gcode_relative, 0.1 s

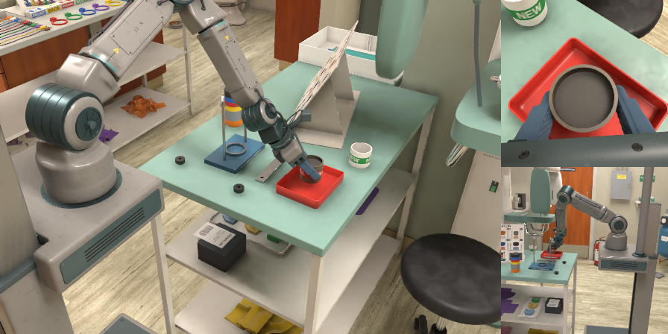R 549 -303 65, 43 -48 -77, -74 -67 1, 59. Base. Camera -455 -750 820, 69 44 -57, 54 -84 0

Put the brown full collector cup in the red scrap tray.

G91 G1 X0.2 Y-0.1 Z-5.6 A0.0 B0.0 C0.0 S45.2
